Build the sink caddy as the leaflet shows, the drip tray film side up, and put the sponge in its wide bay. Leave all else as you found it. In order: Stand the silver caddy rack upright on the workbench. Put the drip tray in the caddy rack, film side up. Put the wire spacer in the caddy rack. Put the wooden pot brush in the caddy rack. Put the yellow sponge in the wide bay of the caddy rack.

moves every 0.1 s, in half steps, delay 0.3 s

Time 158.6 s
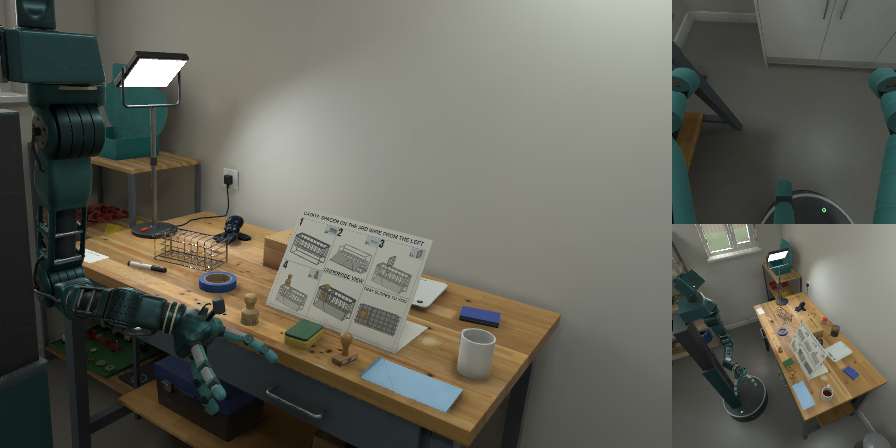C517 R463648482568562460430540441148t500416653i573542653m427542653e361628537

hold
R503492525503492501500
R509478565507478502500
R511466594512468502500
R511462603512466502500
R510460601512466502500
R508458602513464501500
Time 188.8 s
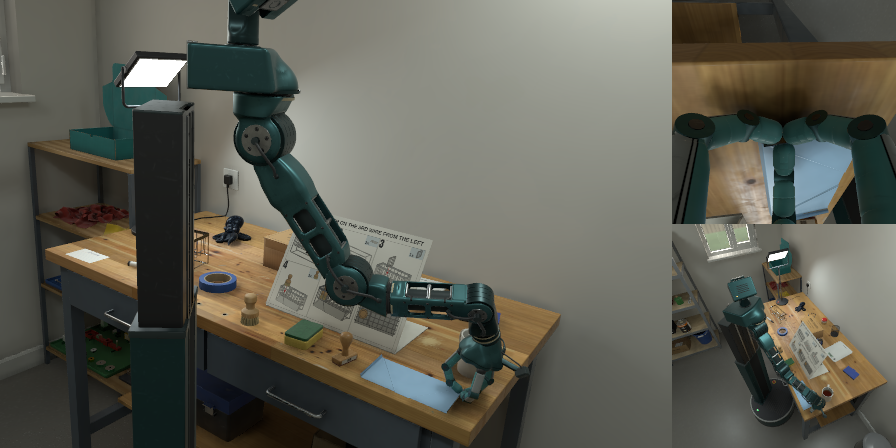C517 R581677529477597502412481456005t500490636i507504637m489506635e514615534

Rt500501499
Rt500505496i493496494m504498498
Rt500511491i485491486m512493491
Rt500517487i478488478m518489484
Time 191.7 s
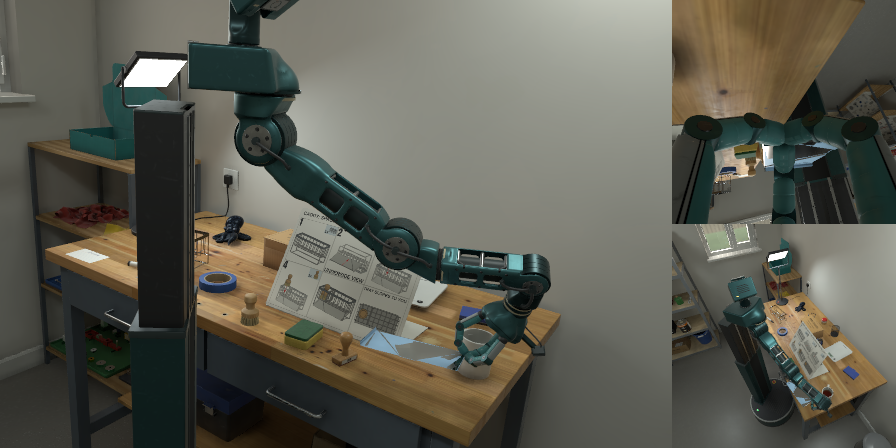C517 R578652526441581503437457435000t500494637i505503638m490506636e537590528

R499502487500460500500
R502502488500460500500
R503498490498460501500
R505498491498460501500
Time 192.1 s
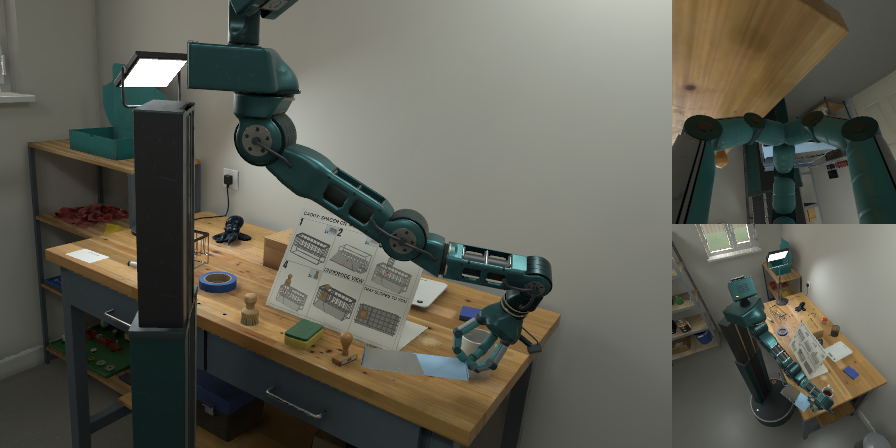C517 R577653522443581486458457420000t500494637i505503638m490506636e539586530

R507496491501460502500
R512496491501460502500
R512494493500460500500
R514494492498460501500
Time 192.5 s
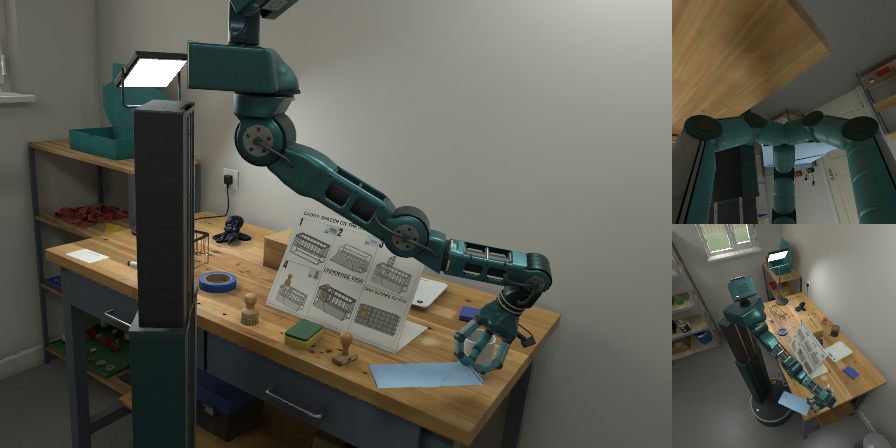C517 R578654519449581470482456412000t500494637i505503638m490506636e541585532

R515494494498462501500
R517492495498462501500
R520492496501460502500
R522492496501460502500
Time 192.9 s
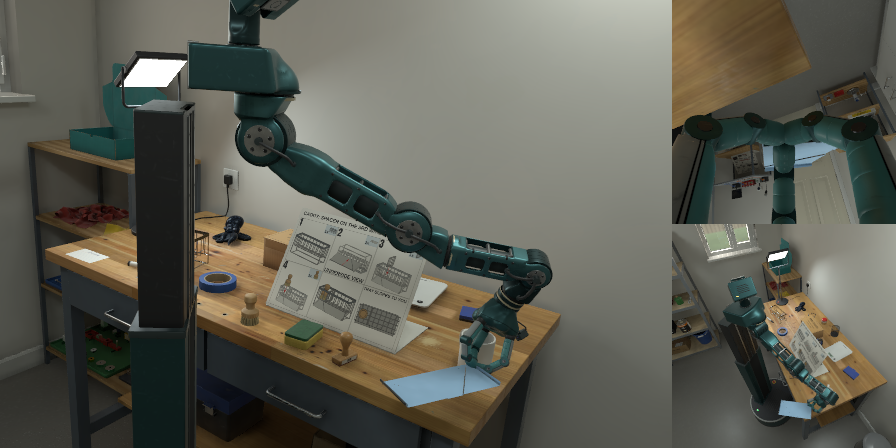C517 R581653517460581457508457410000t500494637i505503638m490506636e542583535

R525490499498460501500
R523492499498460501500
R527490502498460501500
R529490502500460500500
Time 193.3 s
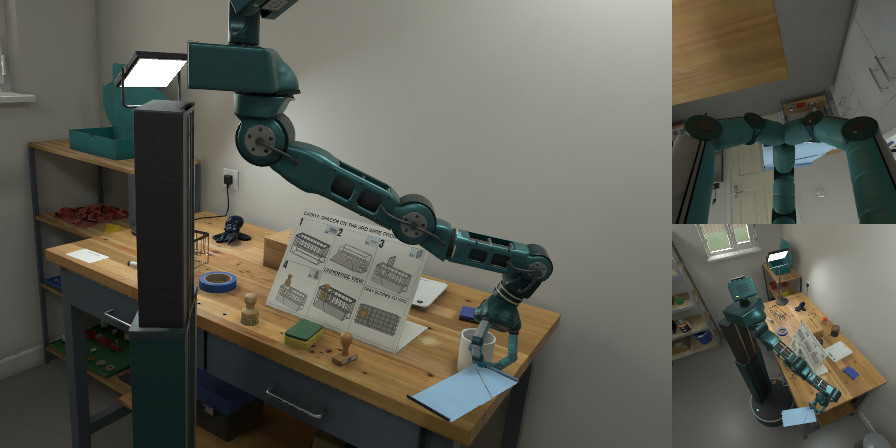C517 R586651516473581448533457416000t500494637i505503638m490506636e544580537

R530490505500460500500
R530490505498460501500
R532490509498460501500
R534490510498460501500
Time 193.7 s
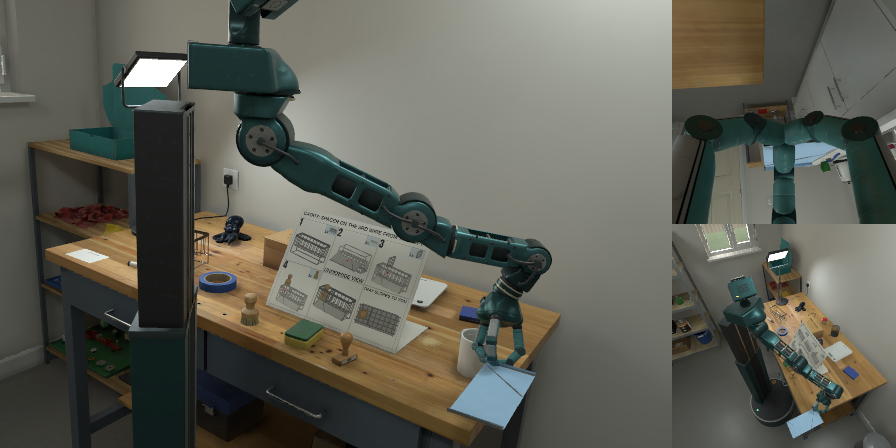C517 R592650516489581442556457429000t500494637i505503638m490506636e544580540

R535490512500460500500
R534488515499460498500
R534490517499460498500
R533490519498460501500
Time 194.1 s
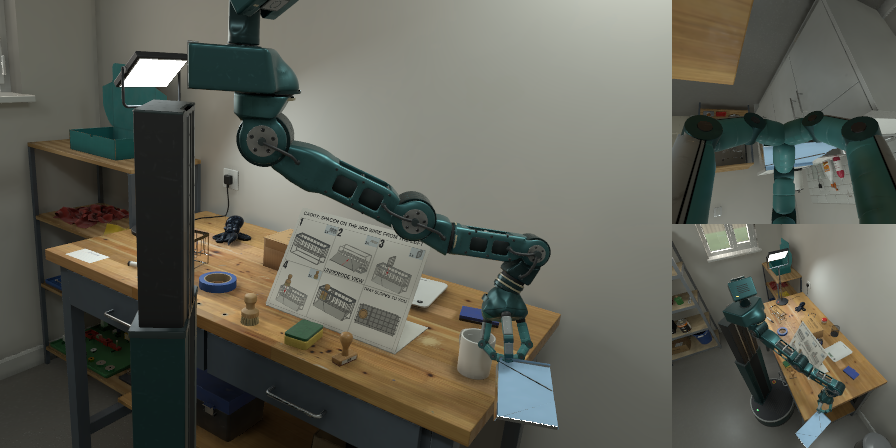C517 R599648517505581441574457448000t500494637i505503638m490506636e544580543

R537488522498460501500
R536488525498460501500
R534490527499460498500
R535490529499460498500
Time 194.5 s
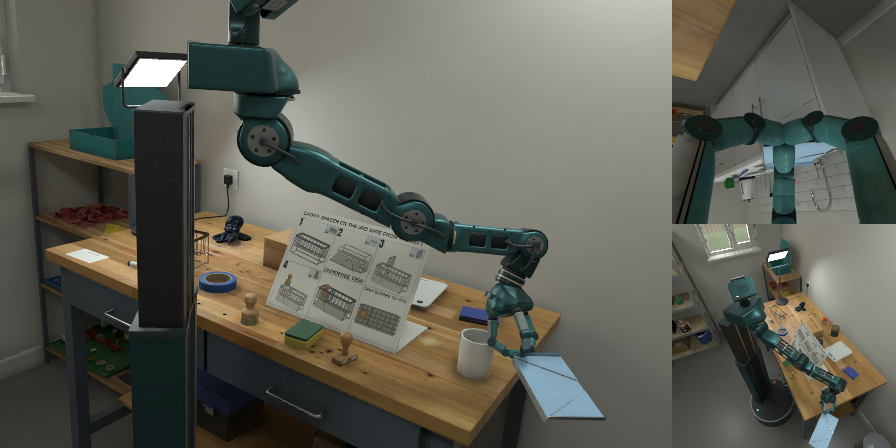C517 R606646520522581445585457470000t500494637i505503638m490506636e544581546

R533490530500460500500
R534486532498460501500
R532488537500460500500
R531488540499460498500
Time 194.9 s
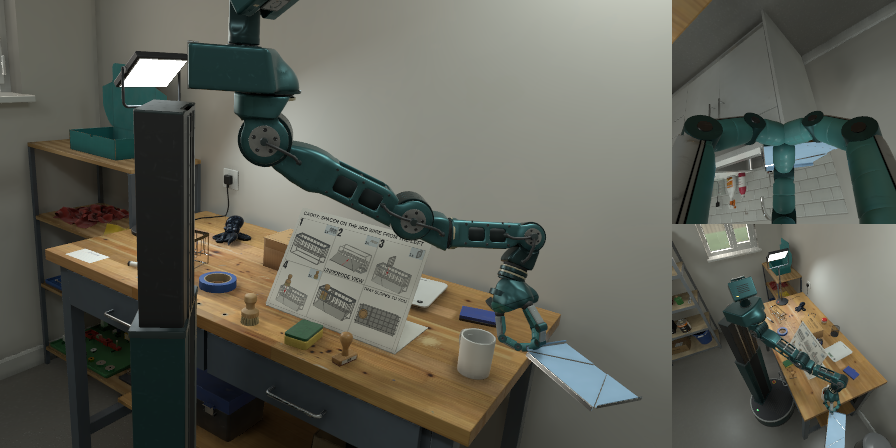C517 R614644526536581453590457496000t500494637i505503638m490506636e543581549

R529488542499460498500
R528488543499460498500
R527488545500460500500
R525488546500462500500
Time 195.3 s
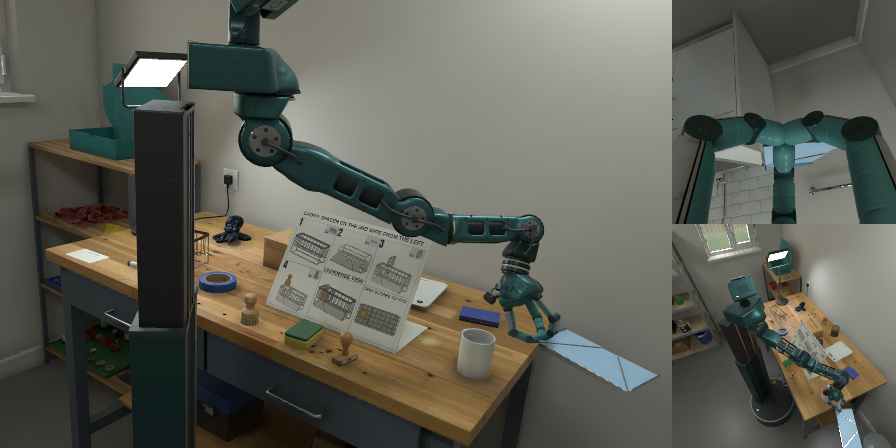C517 R621641533548581466588457521000t500494637i505503638m490506636e543581552

R524486551499460498500
R521486552499460498500
R517488554500460500500
R517486554499460498500
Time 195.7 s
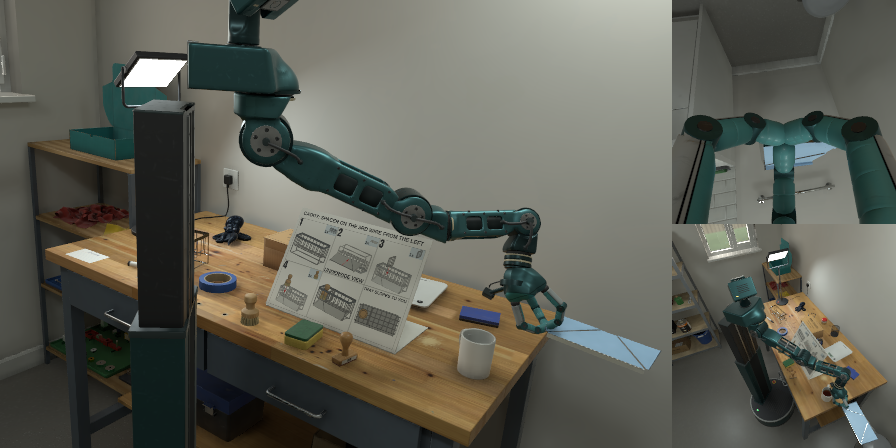C517 R627639543555581480579457545000t500494637i505503638m490506636e543581555

R514486557499460498500
R510486558500460500500
R508486559500460500500
R506484560500460500500
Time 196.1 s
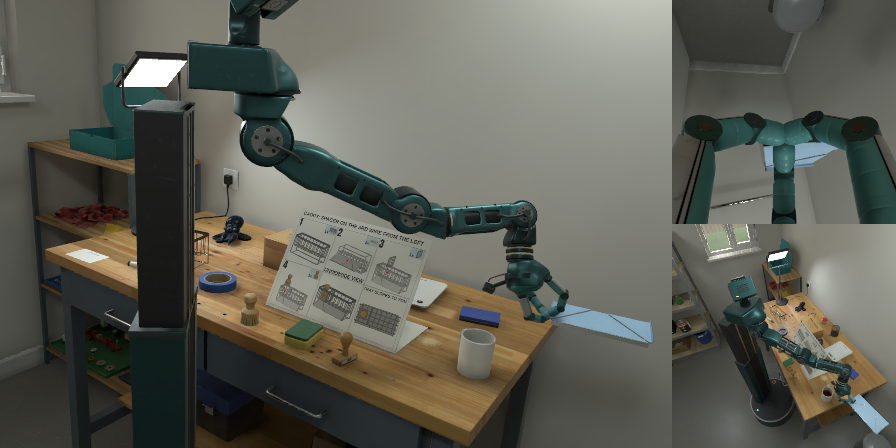C517 R631636554559581497562457565000t500494637i505503638m490506636e543581558

R503484561501460497500
R499482563501460497500
R495486564500460500500
R493484565500460500500
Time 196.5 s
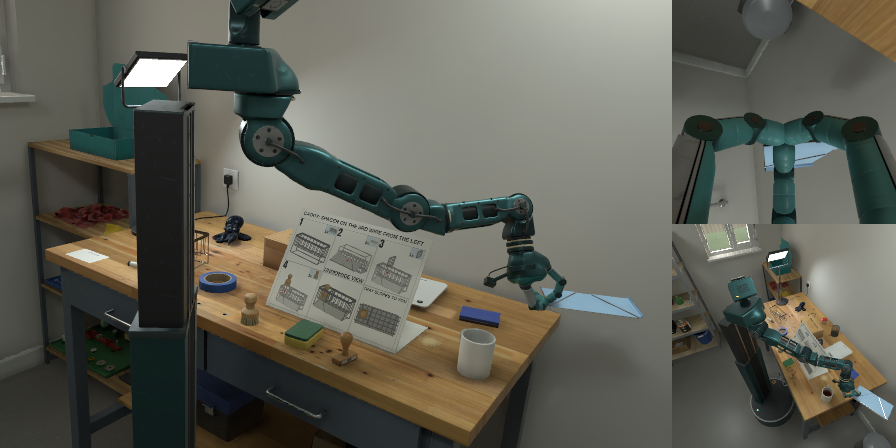C517 R633634567557581513542458581000t500494637i505503638m490506636e542580561

R491482566500460500500
R487482565502460499500
R485482566502460499500
R483484560501462497500
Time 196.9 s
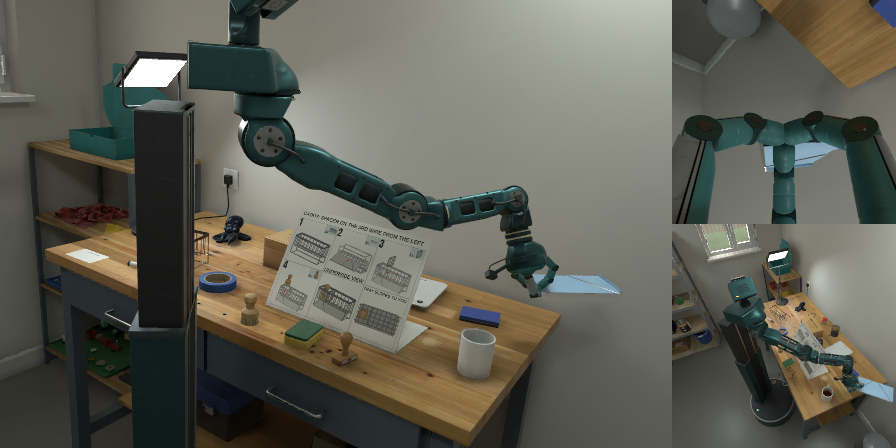C517 R632631579552581527521458588000t500494637i505503638m490506636e542580564

R488488539499476498500
R494494513
hold
R502498499502500499500
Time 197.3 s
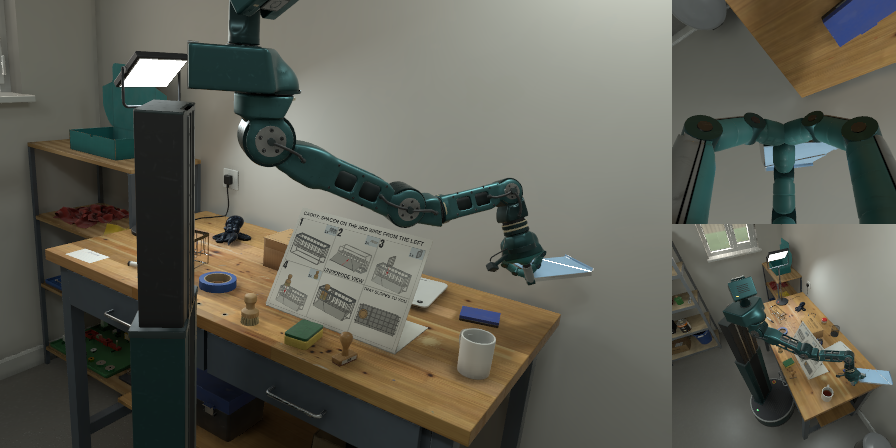C517 R629627594541581542492457590000t500494637i505503638m490505636e541580567

R500500500
hold
hold
R489492526500484500500
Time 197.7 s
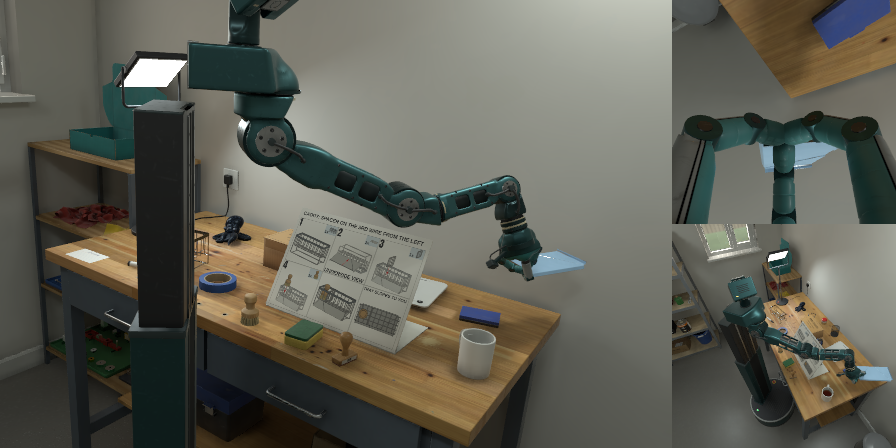C517 R628627596540581543488458590000t500494637i505503638m491505636e541580568

R479484549500468500500
R472478565500460500500
R467478564500460500500
R463478564502460499500
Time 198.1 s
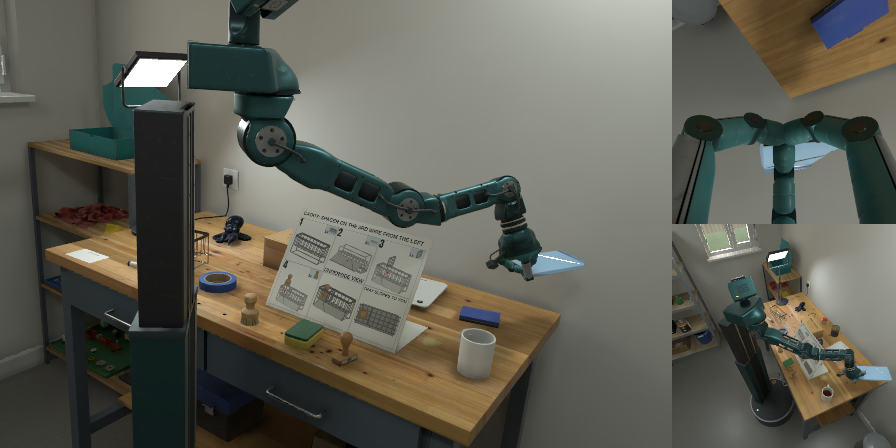C517 R627626598538581545485458589000t500494637i505503638m491505636e540581568

R460478563502460499500
R459478559502460499500
R456476558500460500500
R452476558501460502500
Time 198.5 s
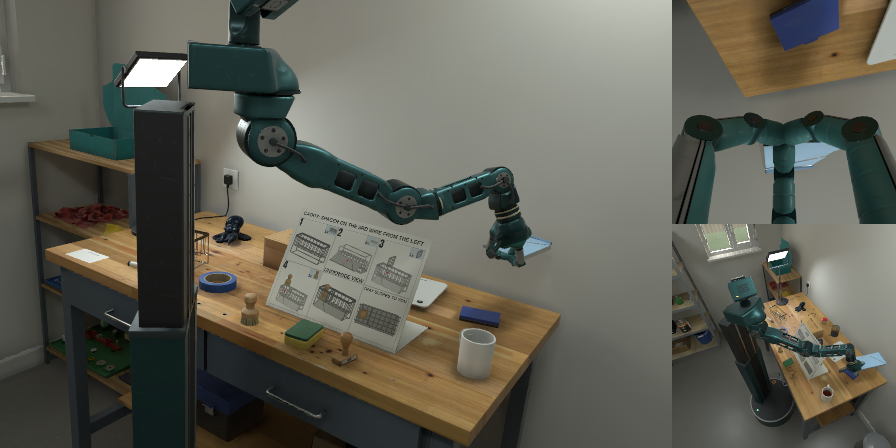C517 R621622611524581553461458582000t500494637i505503638m491505636e539580572

R449476557501460502500
R446474554502460499500
R443474552502460499500
R440474549502460499500
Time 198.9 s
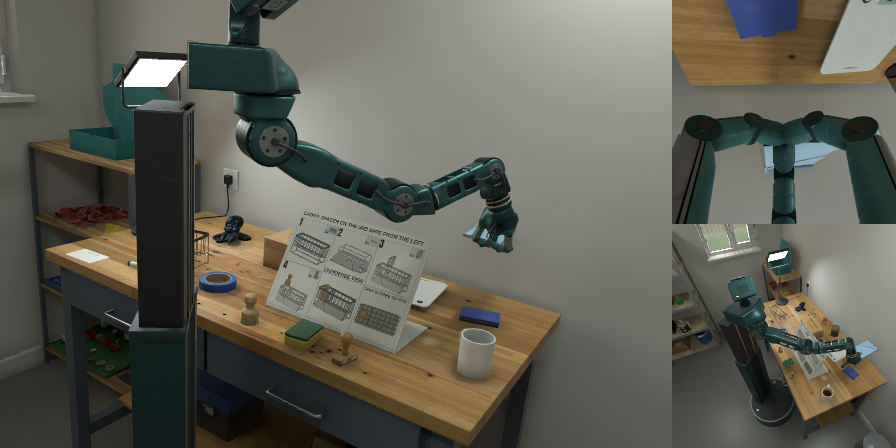C517 R611618624508581558440458568000t500494637i505503638m491505636e538580577

R439472548501458502500
R436474545501460502500
R440474543501462502500
R459484527500476500500
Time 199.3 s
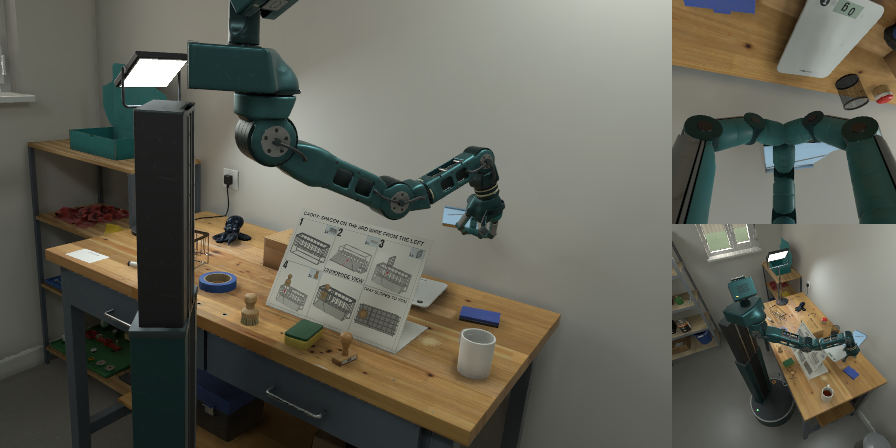C517 R599612635491581558423458548000t500494637i505503638m491505636e535580581

R485490510502490499500
hold
hold
R501500497501500502500
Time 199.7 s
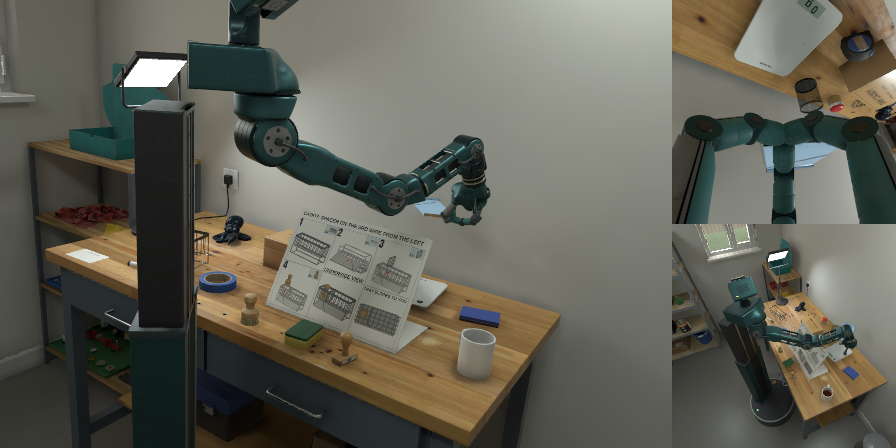C517 R588608643477582553414458528000t500494637i505503638m491505636e533579586

hold
hold
hold
B499500504
